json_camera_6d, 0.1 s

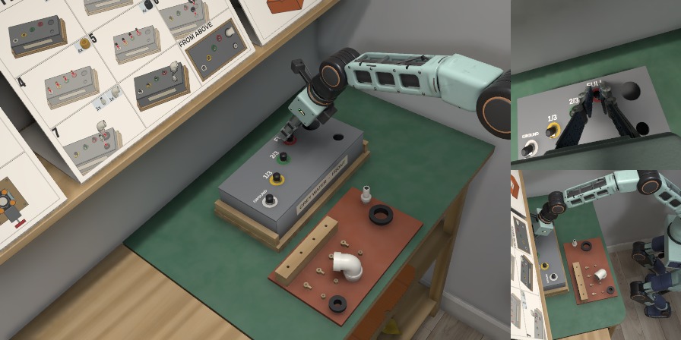R 79 -95 1403, -32 37 87, 64 -60 49, 16. Base. Camera 1871, -10 -69 -71
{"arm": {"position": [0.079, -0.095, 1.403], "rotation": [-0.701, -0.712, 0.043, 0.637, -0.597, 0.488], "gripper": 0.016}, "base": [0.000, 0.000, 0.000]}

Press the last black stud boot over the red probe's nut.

{"arm": {"position": [0.079, -0.095, 1.403], "rotation": [-0.701, -0.712, 0.044, 0.637, -0.597, 0.489], "gripper": 0.026}, "base": [0.000, 0.000, 0.000]}
